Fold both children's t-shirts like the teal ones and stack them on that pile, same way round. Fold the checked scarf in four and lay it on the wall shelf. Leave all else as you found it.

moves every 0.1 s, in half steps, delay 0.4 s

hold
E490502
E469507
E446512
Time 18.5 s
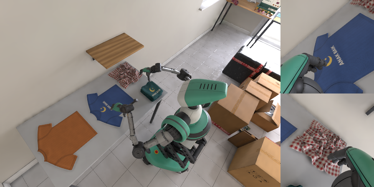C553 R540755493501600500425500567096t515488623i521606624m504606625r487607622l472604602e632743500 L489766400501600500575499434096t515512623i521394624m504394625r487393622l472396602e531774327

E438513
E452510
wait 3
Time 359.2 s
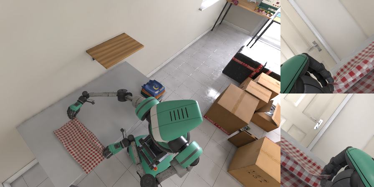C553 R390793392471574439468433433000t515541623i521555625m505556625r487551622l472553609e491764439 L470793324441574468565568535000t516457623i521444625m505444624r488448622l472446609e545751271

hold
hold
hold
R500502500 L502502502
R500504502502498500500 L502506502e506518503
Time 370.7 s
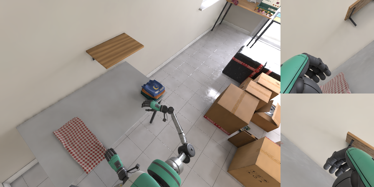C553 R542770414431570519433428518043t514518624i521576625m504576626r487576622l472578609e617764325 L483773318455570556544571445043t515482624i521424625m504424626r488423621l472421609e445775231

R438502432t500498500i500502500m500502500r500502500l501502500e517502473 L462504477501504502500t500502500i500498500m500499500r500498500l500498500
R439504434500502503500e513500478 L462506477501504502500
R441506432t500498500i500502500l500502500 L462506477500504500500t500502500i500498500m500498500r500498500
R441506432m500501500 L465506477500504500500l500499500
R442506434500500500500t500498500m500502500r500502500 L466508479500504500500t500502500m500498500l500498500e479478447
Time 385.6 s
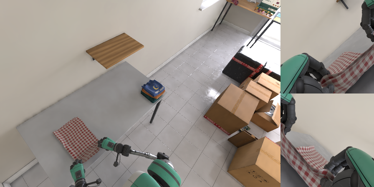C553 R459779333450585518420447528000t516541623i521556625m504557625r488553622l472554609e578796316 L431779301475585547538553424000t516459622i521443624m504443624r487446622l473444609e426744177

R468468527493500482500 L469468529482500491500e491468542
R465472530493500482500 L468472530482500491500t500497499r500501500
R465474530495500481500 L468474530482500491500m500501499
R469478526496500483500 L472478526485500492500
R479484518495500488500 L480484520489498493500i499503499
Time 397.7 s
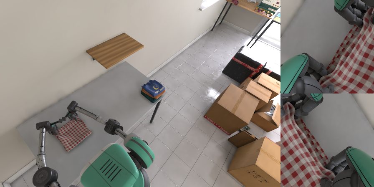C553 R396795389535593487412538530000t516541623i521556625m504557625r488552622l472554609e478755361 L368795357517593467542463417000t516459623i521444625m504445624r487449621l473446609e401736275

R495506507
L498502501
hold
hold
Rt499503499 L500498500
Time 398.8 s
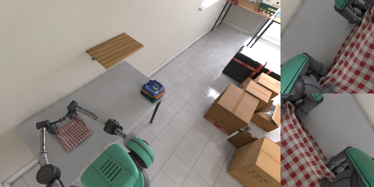C553 R395797390535593487412537530001t516541623i521556625m504557625r488553622l472555609e477753360 L367796358516593466541462417000t516459623i521444625m504444624r487447621l472445609e404736278

Rt500495500l500509500 Lr500492500l500493500
Ri500501500r500502500
hold
hold
L500498500
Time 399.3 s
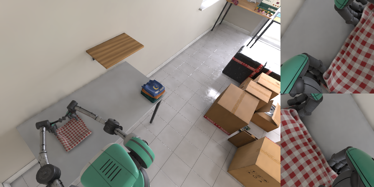C553 R395796390535593487412537530029t515525624i521569626m504569625r488569621l473568609e477753360 L366796358516593466541463417030t515475624i521431625m504431625r487431621l472431609e404736278

R498500501 L498498501
R497500503 L497498503
R498498501
hold
hold
hold
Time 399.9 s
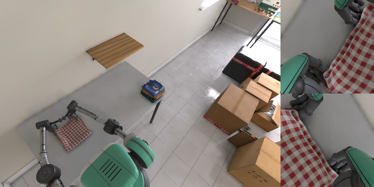C553 R395796390535593487412537530031t515524624i521570626m504570625r487570622l472573609e476752360 L366796358516593466541462417031t515476624i521430625m504430625r487429621l472428609e405736279

R494498505502500506500 L495500504504498502500
R488498510505500512500 L488500510511498504500
R480496517506500516500 L480498517516500507500
R475494523507502520500 L474494519522500510500
R480488522508502522500 L474488516522500510500
R488482517508500522500 L479482510520500509500
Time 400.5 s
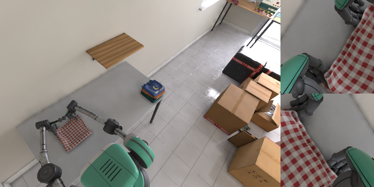C553 R394796391534593488412536531031t515524624i521570626m504570625r487570622l472573609e477753360 L366796359516593467542464417031t515476624i521430625m504430625r487429621l472428609e405736279

R499470511508500519500 L487470500519500510500
R508462506507500518500 L495462491516500510500e464484444
R511460501506500516500 L500456487516500507500
R513460500504500515500 L501458486515500506500
R516462497503500513500 L504462486512500505500
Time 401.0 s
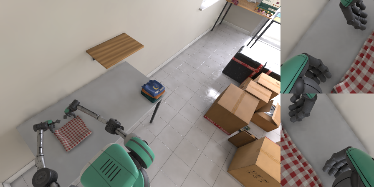C553 R388793397514599495407515533031t515524624i521570626m504570625r487570622l472573609e482758363 L359793364507599486544485412031t515476624i521430625m504430625r487429621l472428609e398737270

R518466493503498510500 L508464485509500505500
R521468490502500509500 L513466481508500504500
R524468488502500509500 L516468479508500504500
R527470483502500509500 L519468476508500504500
R529472481502500509500 L522470474508500504500
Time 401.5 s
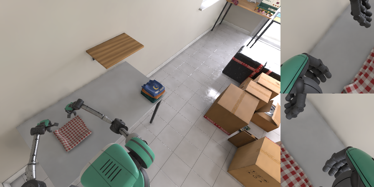C553 R390783397501600500406501534031t515524624i521570626m504570625r487570622l472573609e488763366 L359784362501600499545499411031t515476624i521430625m504430625r487429621l472428609e392733258

R524478482502500506500 L520478478507500502500
R518484487501500504500 L516486484504500502500e495490475
R509492492 L508494491
L502498496500500500500
R500500500
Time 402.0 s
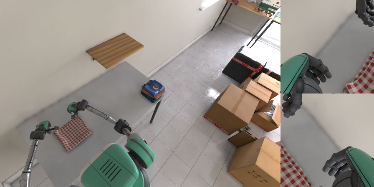C553 R396775394492600503406492533031t515524624i521570626m504570625r487570622l472573609e496768368 L363775356497600507545508411031t515476624i521430625m504430625r487429621l472428609e388731246

hold
R502498499t500499500i500501500m500501500r500501500 L503498497t500501500m500499500l500499500
R514500488 L514498491
R526502475t500498500i500502500m500502500r500502500l500502500e525512505 L527500480t500502500i500498500m500498500r500498500l500498500
R540504464t500498500 L541504465500498500500
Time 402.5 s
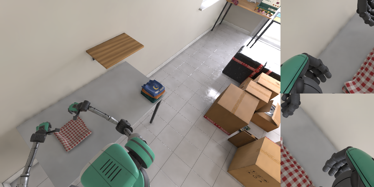C553 R399773392490599503406490533031t515524624i521570626m504570625r487570622l472573609e498769368 L365773354496599509545510411031t515476624i521430625m504430625r487429621l472428609e387730243

R550508453t500498500i500502500m500502500r500502500l501502500 L553508458t500503500i500497500m500497500r500497500l500497500
R553514451499502498500t500498500i500502500m500502500r500502500l501502500 L557516455497498500500
R551518452t500498500r500502500 L555518457t500503500i500497500m500497500r500497500l500497500e499500462
R551522455500502497500t500497500i500502500m500502500r500502500l500503500 L553522458499498498500e500500466
R549524456500502497500r500502500 L550524461499498498500t500503500i500497500m500498500r500497500l500497500
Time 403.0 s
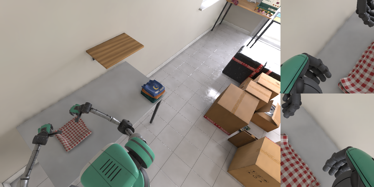C553 R405774386490599504406489534035t515522624i521572626m504572625r487572622l472574610e505774369 L372774348496599509546510412035t515478624i521428625m504428625r487428621l472426609e386730235

R547526456t500497500i500503500m500503500r500502500l500503500 L549528462l500498500
R543528458497502497500r500502500 L547528463499498498500m500498500r500498500l500498500
R545534460t501498500r500502500 L549534462496498498500
R545540460497502497500t501498500i500502500m501502500r500502500l500502500 L547542463495498497500t500502500i500499500m500498500r500499500l500499500
R536548468 L535552471495498497500r500499500
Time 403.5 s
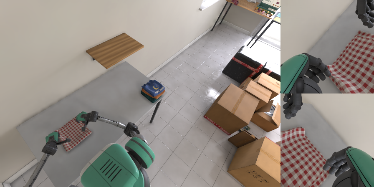C553 R419780373491600504407490535040t515519624i521574626m503574625r487575622l473578610e517782366 L387780337495600508547510412042t515482624i521424625m504425625r487424622l472422609e386732225

R523552478500502497500t500499500 L526556481e502514496
R511546488 L514550491
R505536496 L505538496499500498500
R500520500 L500522497
R500506500 L500506500
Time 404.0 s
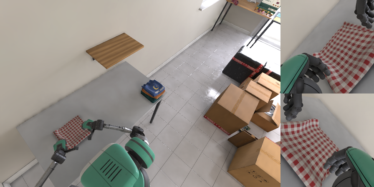C553 R429789364493600503407492537046t515516624i521577626m504577625r487578622l473580610e528786363 L397790328497600506549506413046t514484624i521423625m504422625r487422621l472420609e387736221

hold
hold
hold
R500500500 L500500500
R500502500 L500502500
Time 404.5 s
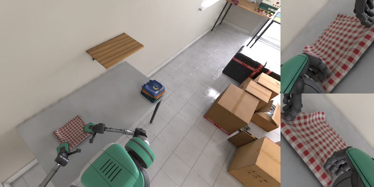C553 R431797363494600503408493538047t515516624i521578626m504578625r487578622l473581610e532788360 L399798326498600505549505413047t514484624i521423625m504422625r487422621l472420609e387738221

R500504500 L500504500
R500504500
R500504500 L500502500
R500504500 L500502500
R500504500 L500504500
L500504500
R500502500
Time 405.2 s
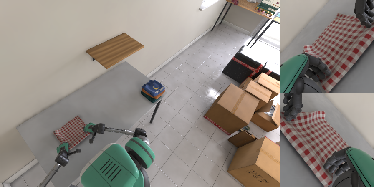C553 R431798363494600503408493538047t515516624i521578626m504578625r487578622l473581610e533788360 L399799326498600505549505413047t514484624i521423625m504422625r487422621l472420609e387738221

R500504500 L500502500
R500504500 L500502500
R500502500 L500504500
hold
hold
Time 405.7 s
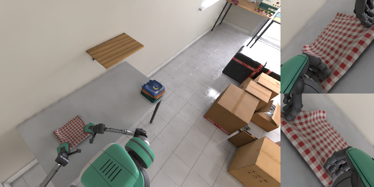C553 R431799363494600503408493538047t515516624i521578626m504578625r487578622l473581610e533789360 L399800327498600505549505413047t514484624i521423625m504422625r487422621l472420609e387739222

R502500499
hold
R500500500t500502500i500498500m500498500r500498500l500499500 Lt501498500i500502500m500502500r500502500l500502500
R497502500t500504500i500497500m500499500r500494500l500494500 L498500501t501496500i500501500m500501500r500505500l500505500
R496502501t500509499i500495499m500498500 L500502503t501498500m500502500r500502500l500502500
R496502501t501513498i499493499m500497500r500495500l500494500 L498502504t500499500r500505500l500504500
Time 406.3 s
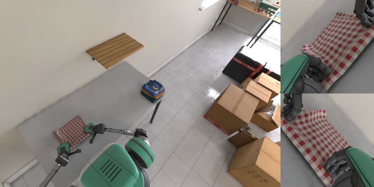C553 R431800363494600503408493538047t515516624i521578626m504578625r487578622l473581610e533789360 L399800327498600505549505413047t514484624i521423625m504422625r487422621l472420609e387739222

R496502501t500509499i500495499r500497500 L498502504t500495499i500503500m500502499l500503500
R496500501t500508498i500495499m500496499r500497500l500496500 L498500504t501490499i500505500m500503500
R497500503t500503500i500497500m500497500r500496500l500496500 L498500504i500504500
R497500503t499496502i500500501m500499501r500499500l500499500 L498500504t501490499i500505500m500503500r500502500l500502500
R496500501t499496502i500498501m500497501r500498500l500498500 Lt500495500m500503500r500504500l500504500
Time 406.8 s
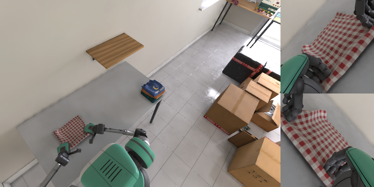C553 R430800363494600503408493538032t516526623i521572625m504575625r487572622l473574610e533789360 L399801327498600505549505413044t515483624i521424625m504424625r487426622l472424609e387739222

R496502501m499496500 L500500503t499503501i500500501m500502500r500502500l500502500
Rt500501500i500499500m500499500r500496500l500496500 L498500504t499501501i500504500m500504500r500504500l501504500
R497504503t501507498i500497499m500499499r500496500l500496500 L497500505i500504500m500504500
Rt501509498i500496499m500499499 Lt500497500i500506500m500504500r500505500l500505500
R496502501t501511497i500495498m500497499 L498500504t500497500i500505500m500504500
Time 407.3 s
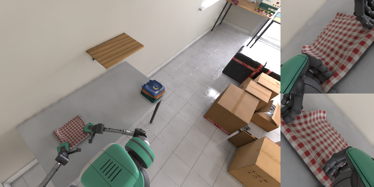C553 R429800363494600503408493538026t515527624i521568625m504570625r487568622l472570610e531789360 L398801328498600505549505413026t516471623i521430625m504429625r487431621l472429609e387739223

R496500501t501508498i500496499 L498500504t500497500i500505500m500504500r500504500l500505500
R496502501 L498500504t500497500m500504500r500503500l500503500
R496502501t500504499i500498500r500499500 Lt500497500i500505500m500504500r500504500l500504500
R496502501i500498500m500499500l500499500 L500502503t500497500m500504500
R496502501t500504499i500498500m500498500l500498500 L498504504t499497500i500505500m500504500r500504500l500504500
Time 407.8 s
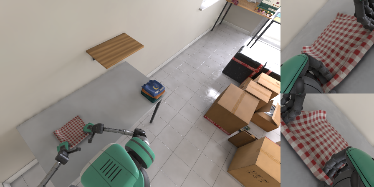C553 R428800364494600503408493538015t516536622i521563624m504568624r487564622l472566610e531789360 L398801329498600505549505413020t515470624i521436625m504434625r487436621l472434609e387740224

R496502501i500498500r500499500 L498504504t499496500m500505500
R496502501i500498500 L497502503i500505500r500505500l500505500
R494504502t499504499r500498500l500499500 L497504503t500495500i500506500m500505500r500505500l500506500
Ri500498499m500499500 L498504504t500494500i500507500m500505500r500505500l500506500
Rm500499500 Lt499493500i500508499m500505500r500505500l501506500
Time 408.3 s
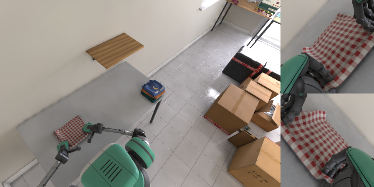C553 R427800364494600503408493538010t517539622i521561624m504566624r487563622l472565610e530789360 L397801330498600505549505413011t516467624i521442626m504440625r487442622l472440609e387740225

Rt499504499i500498500m500498500r500499500l500499500 L498504501t499498499i500508498m500506500r500505500l501506500
Lm500506500r500505500
Li500502499m500506499
Ri500497499r500499500l500499500 Lt499494498i500502499m500501499
Rt499505499m500498500 Lt499488498i500504499m501501499
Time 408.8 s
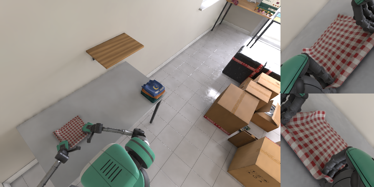C553 R426801364493600504408493538008t517540622i521560624m504565624r487561622l472563610e529789360 L397800331498600505549505413004t516465626i521448626m504445626r487449622l472448610e387740226

L500502497t500483495i499505498m501502498
Lt500481494i499507497m501504498
Rm500498500r500499500l500499500
Rt499505498i500496499
hold
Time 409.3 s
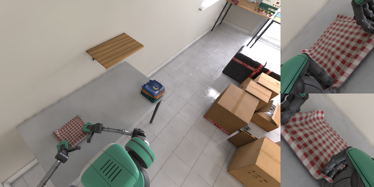C553 R426800364493600504408492537007t517540622i521560624m504564624r487560622l472562610e529789360 L397801331498600505549505413001t517466625i521451625m504448626r487453622l473451610e387740226

R500498503498500501500 L498496501501500502500
R500490503500500503500 L498488501503500503500
R500482503501500504500m500498499l500499500 L498480501504500505500
R497474503501500507500r500499500 L497474503507500505500
R497470503502500509500t500505499m500499500 L497470503509500505500
R497470503504500507500 L497470503509500505500
R495472504504500507500 L494472502509500505500
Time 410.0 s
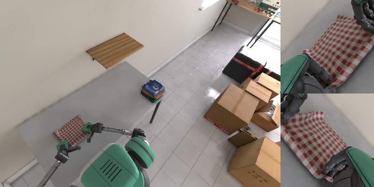C553 R426799365492600503408491537005t516541622i521560624m504562624r488559622l472561610e529789360 L397799331496600506549507413000t517464625i521449626m505448625r487453622l473451610e387739225

R494472505503500510500i499495499 L493472504509500505500
R495472507503500510500t501505498m500498499r500499500l500499500 L494472505509500505500
R495474507504500507500 L492474506509500505500
R494480505504500507500m500498500 L494480505507500505500
R495486504 L495486504505500503500
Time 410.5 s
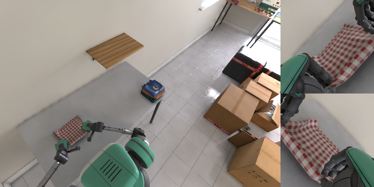C553 R424792365486599506408484537004t516542622i521560624m504562624r488558622l472560610e529788361 L396792332492599513549516414000t516464625i521449626m505448625r487453622l473451610e387738223

L498492501
Rl501499500
Rt500506498r500499500
hold
hold
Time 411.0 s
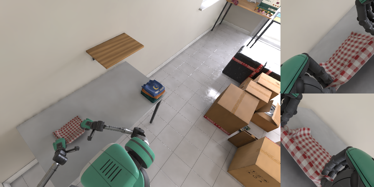C553 R423786367478597509410477537003t516542622i521559625m504561625r488557622l472559610e528787361 L394786334488597520548524416000t516464625i521449626m505448625r487453622l473451610e387738221

Ri500494498m500498499
hold
L500500500
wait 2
R495490504501500504500 L495492504501500502500
R489480509504500507500 L491482508505500503500
R484470516505500509500 L485470513509500505500
R481462518505500512500 L480462517509500505500e497486500
R479458518505498512500 L479456518511502507500e498484501
R480458517505498512500 L479456518512502505500e500490500
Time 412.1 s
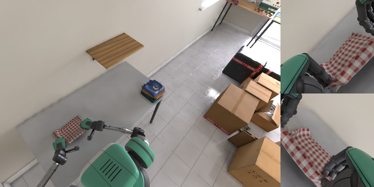C553 R422785368476597509410475537003t515542622i521559625m504560624r488556621l473558610e528787362 L393785335487597522548525416000t516464625i521449626m505448625r487453622l473451610e387738221

R483454517506500513500 L479456515512500505500e500492497
R484456516506500513500 L482456513511500507500
R484456516506500513500 L483454514511500507500
R486456514505500512500 L485456513512502505500
R485454513505500512500 L486456512512502505500
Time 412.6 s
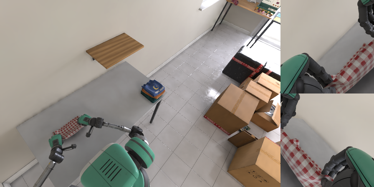C553 R416774373467593513413464534003t515542622i521559625m504560624r488556621l473558610e523785364 L387774340483593531546536419000t516464625i521449626m505448625r487453622l473451610e387735221

R486454512505498512500 L485454510511500507500
R489452512505500512500 L486452512511500507500
R489452512505500512500 L488452510511500507500e500486503
R489452512505500512500 L489452509511500507500
R491452511505500512500 L489452509509500505500
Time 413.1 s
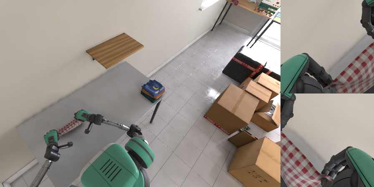C553 R412763377457589517417454533003t515542622i521559625m504560624r488556621l473558610e520783365 L383763344478589540543546422000t516464625i521449626m505448625r487453622l473451610e387733221

R489450509505500512500 L489450509511500504500
R491452508503500510500 L491452508511500504500
R494462505502500509500 L493460504509500505500
R498472504504500507500 L497472503507500505500
R500484503 L498484501
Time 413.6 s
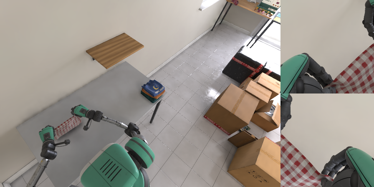C553 R408749380447582521423443530003t515542622i521559625m504560624r488556621l473558610e514779368 L379749347473583549540556427000t516464625i521449626m505448625r487453622l473451610e387730221

hold
hold
hold
R500496500 L502498499
R502488499e502490499 L502490499e501498502
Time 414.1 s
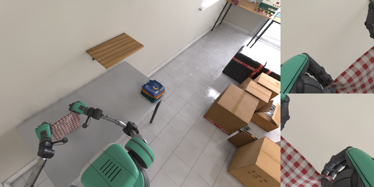C553 R406741382442578523427438528002t515542622i521559625m504560624r488556621l473558610e512778369 L377741349470579554538562431000t516464625i521449626m505448625r487453622l473451610e387730221

R502480499e505480496 L502478499e504498502
R503470497e506468492 L503468497e507494502
R503464497e507462489 L503464497e510486502
R502456499e507454489 L500458497e511478501
R502452499e505450491 L499452498501500502500e513474503
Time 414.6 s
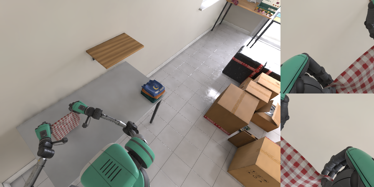C553 R406740382442578523427438528002t515542622i521559624m504560624r488556621l473558610e512777369 L377740349470579554538562431000t516464625i521449626m505448625r487453622l473451610e387729221

R502446499500500500500e504448492 L500446500e512472505
R500452500e505450491 L500452500e511470504
R500456500e508452491 L502458499e511466501
R500460500e508454491 L500458500e511466501
R500460500e508454491 L500458500e510466502
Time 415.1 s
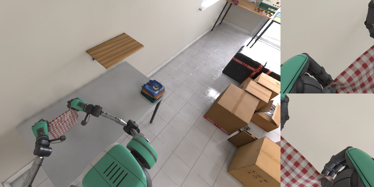C553 R407727381442578523427438528002t515542622i521559624m504560624r488556621l473558610e513762366 L378727348470578555537562431000t516464625i521449626m505448625r487453622l473451610e390723222

R500464500e508456491 L499462498e511468501
R500460500e506456492 L499462498e511468501
R500460500e506456492 L500462500e510468502
R500458500e505454493 L500458500e510466502
R500460500e506456492 L500460500e510466502
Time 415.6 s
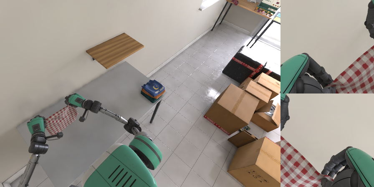C553 R407716381442578523427438528002t515542622i521559624m504560624r488556621l473558610e514752364 L378716348470578555537562431000t516464625i521449626m505448625r487453622l473451610e393716222

R500460500e505456493 L502460499e510466502
R500460500e505458493 L500460500e510466502
R500458500e503456495 L500458500e508466504
R500460500e505458493 L500462500e508468504
R500462500e505458493 L499462498e508468504
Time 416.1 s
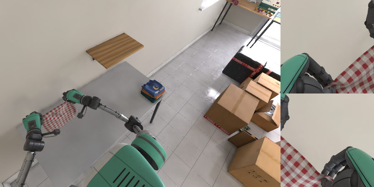C553 R406705381442578523427438528002t515542622i521559624m504560624r488556621l473558610e515739362 L378705348470578555537562431000t516464625i521449626m505448625r487453622l473451610e395706223

R501462502e505458493 L499462498e508466504
R501462502e505456496 L500462500499498498500e508466504
R500462500e505458496 L500462500e507466505
R500462500e503458495 L500462500500500500500e507468502
R500458500e501456494 L500458500e508468504
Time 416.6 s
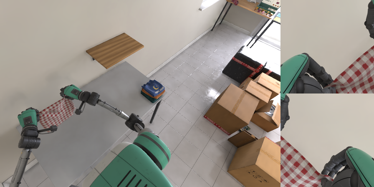C553 R406694381442578523427438528002t515542622i521559624m504560624r488556621l473558610e516727360 L377694348470578555537562431000t516464625i521449626m505448625r487453622l473451610e398697223

R500458500e502456496 L500458500e508468504
R500460500e502458496 L499460498e507470505
R500462500e502458496 L500462500e507472505
R500462500e502458496 L500462500e508472506
R500466500e503460495 L500468500e508476504
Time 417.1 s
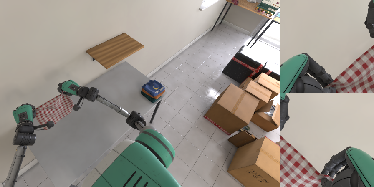C553 R406682381442578523427438528002t515542622i521559624m504560624r488556621l473558610e517713359 L377682349470578554538562431000t516464625i521449626m505448625r487453622l473451610e400686225

R501474502e503468495 L500474500e508482504
R501484502e502480496 L500482500e507494505
R500492500 Le505506506
hold
hold
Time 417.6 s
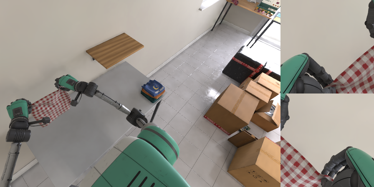C553 R406673381442578523427438528002t515542622i521559624m504560624r488556621l473558610e517704358 L377673349470579554538562431000t516464625i521449626m505448625r487453622l473451610e402681225

hold
hold
hold
hold
hold
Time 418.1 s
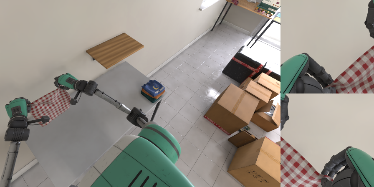C553 R406671382442578523427438528002t515542622i521559624m504560624r488556621l473558610e518701357 L377671349470579554538562431000t516464625i521449626m505448625r487453622l473451610e403681226

hold
hold
hold
R502496499 L499496498
R502488499 L500486497
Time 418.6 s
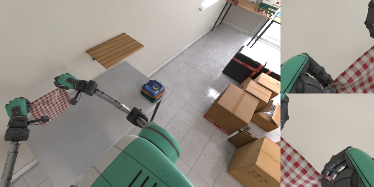C553 R406671382442578523427438528002t515542622i521559624m504560624r488556621l473558610e518701357 L377671349470578554538562431000t516464625i521449626m505448625r487453622l473451610e403681226

R502476499500500503500 L502474499501500502500
R503462500502500506500 L502460499505500503500
R504450499504500507500 L503450497508500504500
R503446497502500509500 L503444497508500504500
R503446497502500509500 L503446497507500505500
R503446497504500507500 L503446497508500506500
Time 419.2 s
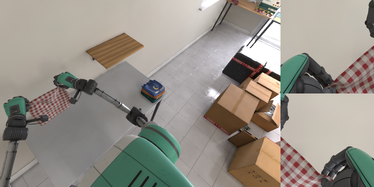C553 R406666382440577523428436528002t515542622i521559625m504560624r488556621l473558610e516700358 L377666348469577556537564432000t516464625i521449626m505448625r487453622l473451610e402679227

R503448497504500507500 L503446497509502505500
R504458499502500509500 L502456499
R503470500 L502470499504500502500
R500482500 L502484499
hold
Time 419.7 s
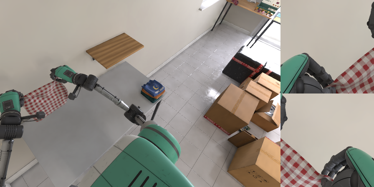C553 R407653381435572525433431526002t515542622i521559624m504560624r488556621l473558610e514696359 L378653348466572561535569437000t516464625i521449626m505448625r487453622l473451610e402676228

L499498498
hold
R502500499
hold
B501499500
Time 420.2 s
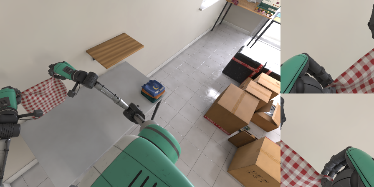C553 R407647381433570525435428526002t515542622i521559624m504560624r488556621l473558610e512694360 L378647348466570563534571439000t516464625i521449626m505448625r487453622l473451610e401674229

B502495500
B503488499
B503480499
B505474498
B506468498
B507462497
B508456497
